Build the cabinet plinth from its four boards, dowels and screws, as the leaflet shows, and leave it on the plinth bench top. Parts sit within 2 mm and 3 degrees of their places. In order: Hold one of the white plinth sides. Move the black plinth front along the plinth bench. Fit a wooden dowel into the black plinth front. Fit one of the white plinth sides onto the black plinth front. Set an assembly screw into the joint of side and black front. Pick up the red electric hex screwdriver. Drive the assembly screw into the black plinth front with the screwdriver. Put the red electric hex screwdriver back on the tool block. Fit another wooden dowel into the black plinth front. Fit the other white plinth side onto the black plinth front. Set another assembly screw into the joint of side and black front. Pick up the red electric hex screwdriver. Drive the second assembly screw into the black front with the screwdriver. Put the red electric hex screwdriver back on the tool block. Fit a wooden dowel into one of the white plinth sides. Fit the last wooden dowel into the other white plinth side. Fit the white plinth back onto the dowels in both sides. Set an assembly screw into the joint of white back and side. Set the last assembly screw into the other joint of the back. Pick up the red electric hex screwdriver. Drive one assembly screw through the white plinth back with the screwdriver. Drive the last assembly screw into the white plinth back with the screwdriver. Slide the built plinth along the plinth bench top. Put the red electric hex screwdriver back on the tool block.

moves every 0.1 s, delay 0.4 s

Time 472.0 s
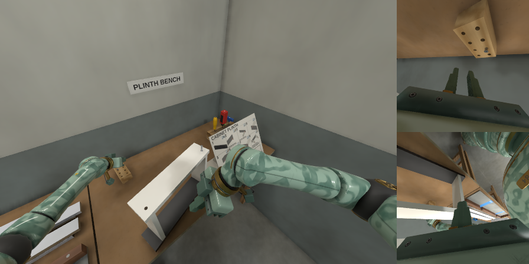C537 R496605295444583492514500401000e597573286 L387648378494567574400501490021e393598266 E506536

hold
E502500
E518501
E547503
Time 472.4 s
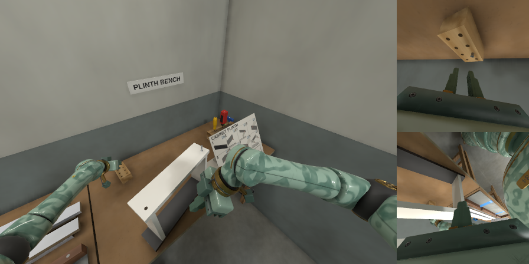C537 R496605295444583492514500401000e597573286 L382651376490568572401500486021e392598265 E506536

E581505
E607507
E619508
E612507
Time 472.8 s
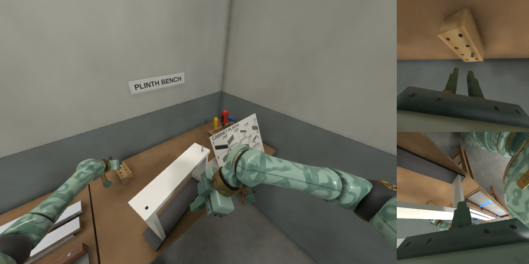C537 R498605295444583493512500401000e598573284 L384651378491568572401500488021e393598267 E507537

E588505
E553503
hold
hold
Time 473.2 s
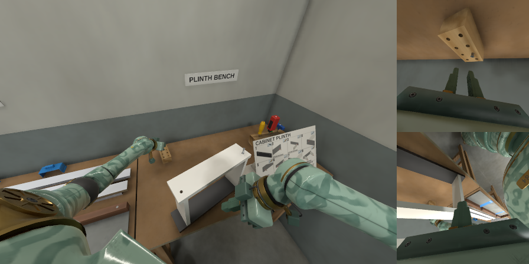C538 R528604290447583519466500406000e612573235 L464650414525568569406500534021e422597312 E534538

hold
hold
hold
hold
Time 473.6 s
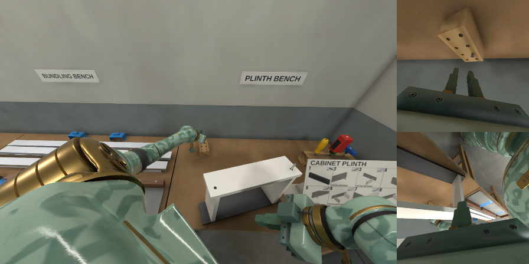C539 R541604281453583531445500417000e610572208 L509650418540568561417500555021e444597328 E548539

L497508504500500501500
L494517508
L495518507501500501500
L496515504501500501500
L498511502500500501500
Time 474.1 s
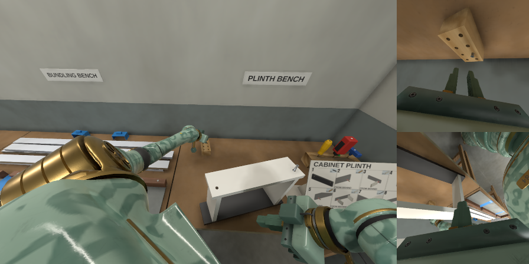C539 R542604281453583532444500417000e610572208 L509651418540569560417500556021e445597329 E548539

L499508501
L499507500
L500506499
L500503499
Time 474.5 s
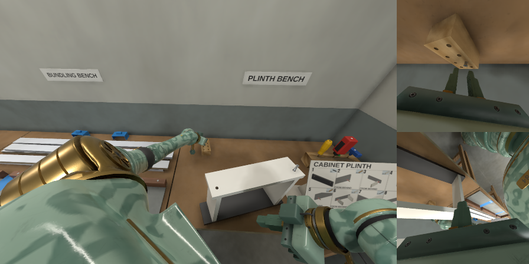C539 R542604281453583531444500417000e610572208 L507658420539569561417498556021e449597329 E548539

hold
hold
hold
L499500500
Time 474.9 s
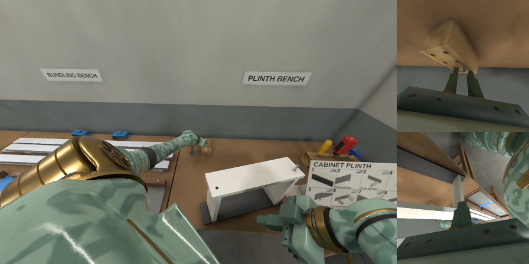C539 R542604281453583531444500417000e610572208 L507661420539569561417498556021e450597329 E548539

L498500500
hold
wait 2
L500499499500500500478
hold
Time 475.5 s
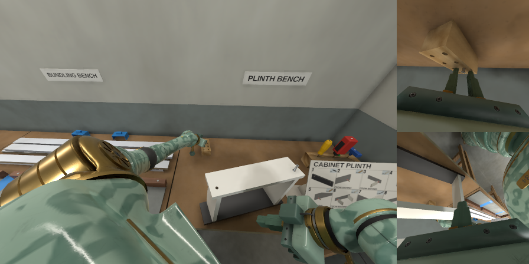C539 R542604281453583531444500417000e610572208 L507661420539569561417498556021e450597329 E548539

hold
hold
L500496500
L500489500
L500484499
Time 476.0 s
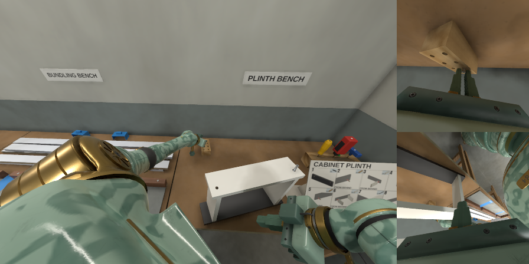C539 R542604281453583531444500417000e610572208 L507661420539569561417498556009e450597329 E548539

L500483499
L500483500
L500483500
L500484500
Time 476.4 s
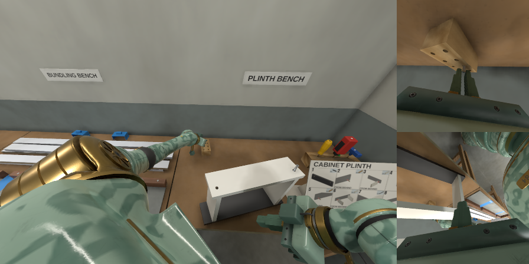C539 R542604281453583531444500417000e610572208 L507658420539569561417498556008e448597329 E548539

L500483500
L500487500
L500494499
hold
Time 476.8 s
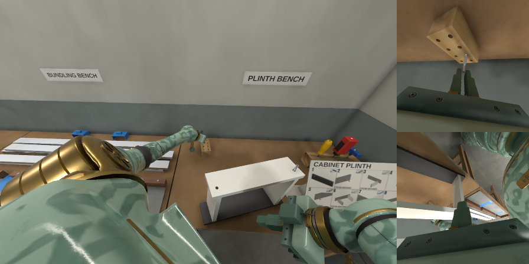C539 R542604281453583531444500417000e610572208 L507650420539569561417498556008e444596330 E548539

L500499500
hold
R504495504500500499500 L500491499
R511487511500500497500 L500477497e493498499
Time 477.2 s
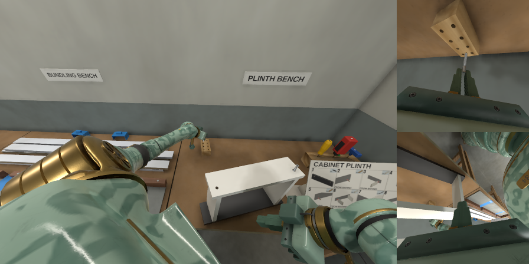C539 R542604281453583531444500417000e610572208 L507646420539569561417498556008e443595330 E548539

R518479518500501497500 L501464495
R522474523500501497500 L502455494
R524471525 L502451493
R523470526500500501500 L502450492
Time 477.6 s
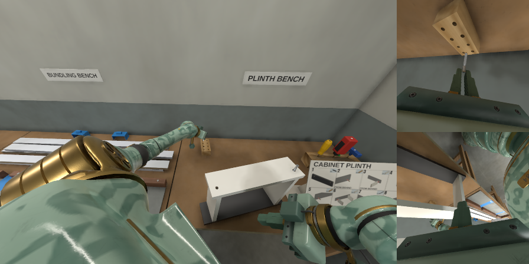C539 R544602283455584531444501417000e611570209 L507642420539569561417498556008e441594330 E548539

R522472524500500503500 L503450490500501500500
R519476520501499503500 L505451487500502500500
R513483514501499502500 L508456481499506500500
R505492506 L510462475499512500500
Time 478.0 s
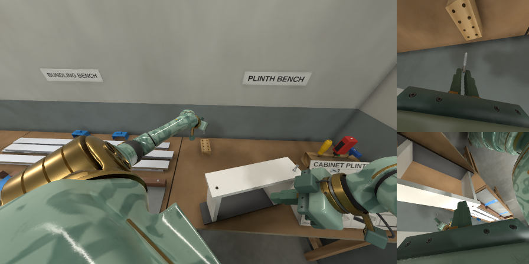C539 R554590294456584531444502417000e612560215 L508621417539569561417498555008e436589332 E548539

L513471469500517500500
L515479463500518499500
L517486459500518499500
L518493457500518500500
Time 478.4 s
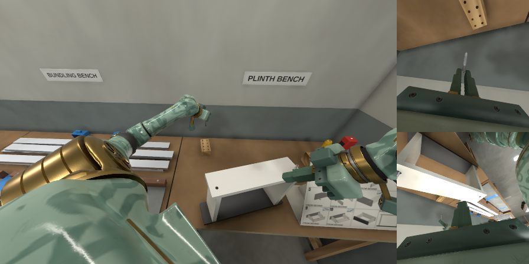C539 R560583301453583531445500417000e611556219 L511604411543569558421498561008e433584335 E548539

L518500457500518500500e494501496
L517505457499518500500e496505495
L516511458499519499500e497507494
L515518461500518499500e498510493
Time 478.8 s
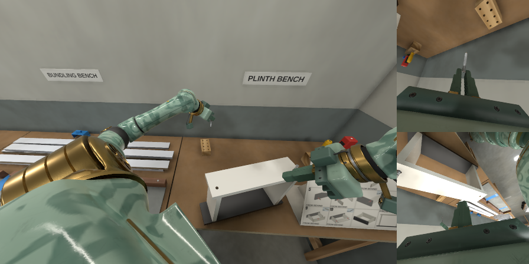C539 R560583301453583531445500417000e611556219 L519596393558569544441498581008e426578336 E548539

L513527467500518500500e500514491
L510534474500518500500e503516490
L507535481500516499500e503516490
L504532487500513500500e504514492
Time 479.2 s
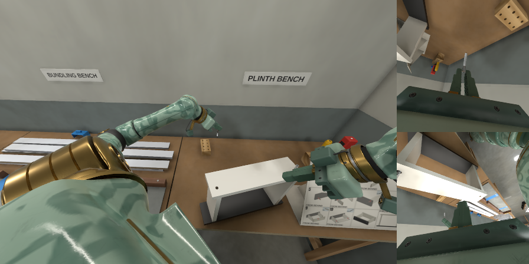C539 R560582301453583531445500417000e611556219 L525599377567569528462499593008e425579334 E548539

L502522492500510500500
L501510496
hold
hold
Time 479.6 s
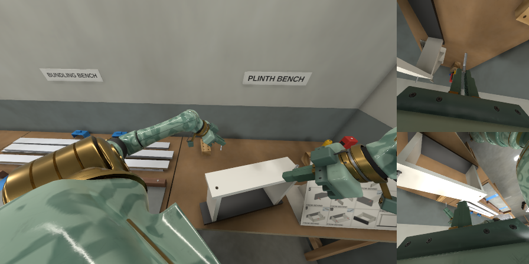C539 R560582301454583531445500417000e611556219 L530615366572569509489499599008e426587329 E548539

hold
hold
hold
B502498506
B505493518
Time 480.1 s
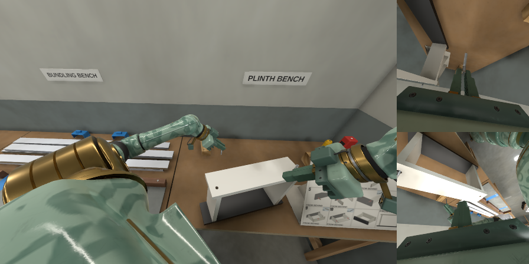C539 R560582301454583531445500417000e611556219 L530618365572569505493499600008e427588328 E548539

R501500500500500501500 B509488532
B513483543
B517479553
B520476562
B522474569
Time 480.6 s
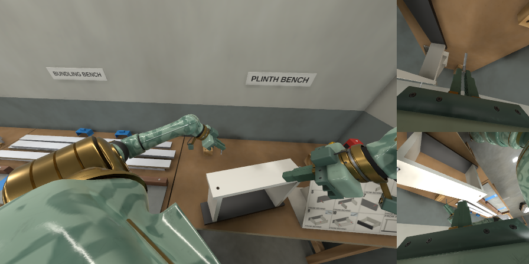C539 R560582301453583531445500417000e611556219 L530618365573569505493499600008e427588328 E548539

B523473573
B524472575
B524472575
B523473572
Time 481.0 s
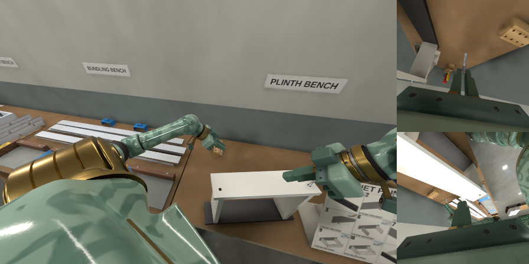C539 R560582301453582531445500417000e611556219 L530618365572569505493499600008e427588328 E548539

B521475566
R499499500 B519477559
B516480551
B512485540
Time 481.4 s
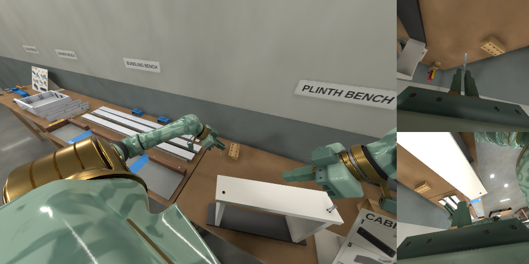C539 R560582301453582531445500417000e609556216 L530618365572569505493499600008e428588331 E548539

B508490527
B505494514
B502497507
B500495512
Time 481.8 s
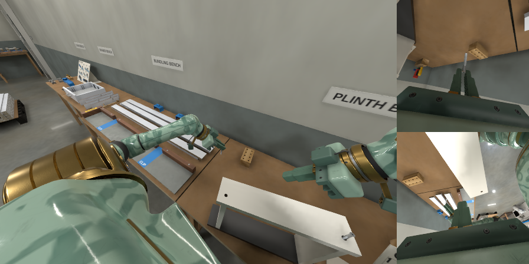C539 R560582301453582531445500417000e609556217 L530618365572569505493499600008e427588330 E548539

B499488524
B500481537
B501476548
B501472557
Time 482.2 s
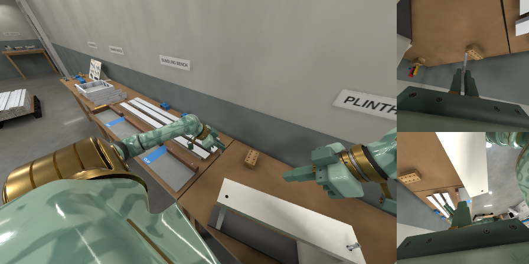C539 R560582301453582531445500417000e611556218 L530618365572569505493499600008e427588329 E548539

B501468565
B502465571
B502463574
B502462576
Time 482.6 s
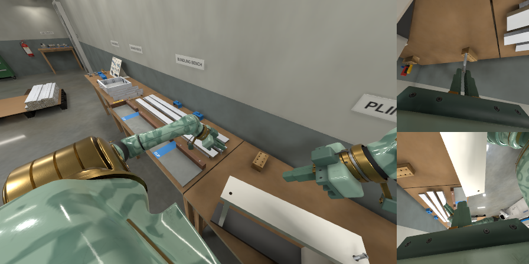C539 R560582301453582531445500417000e610556217 L530618365572569505493499600008e428588331 E548539

B502464574
B502466571
B501469563
B501472556
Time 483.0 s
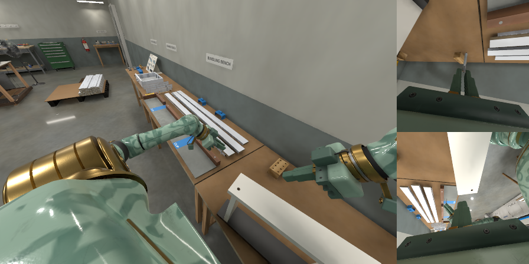C539 R560582301453582531445500417000e610556217 L530618365573569505493499600008e428588332 E548539

B500477546
B500483535
B500489522
B500495510
